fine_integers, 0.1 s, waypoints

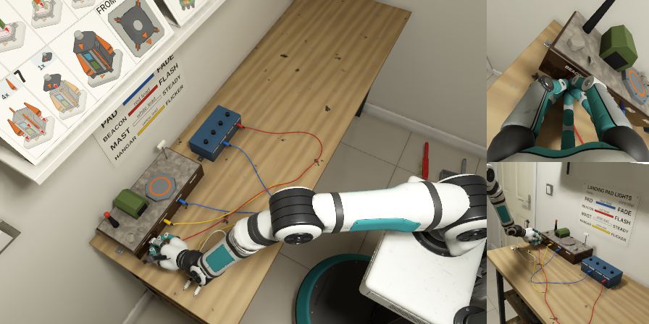R 759 335 53, 88 1 -48, -14 -95 -27, 7, tips 0 -10 145, 10 -3 145, 5 9 145, -8 13 146, -14 -5 147. Base. Camera 265 502 1190, 31 -44 -84, -85 -52 -4
75892,33508,5301,-25415,3914,-15059,693,0,-975,14536,1016,-302,14539,511,853,14464,-758,1261,14650,-1353,-518,14699,0,0,0

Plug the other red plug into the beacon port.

77088,33349,5760,-25367,3981,-15115,0,0,-636,14356,465,-146,14250,282,459,14207,-323,450,14226,-444,-122,14200,-1,-2,-1
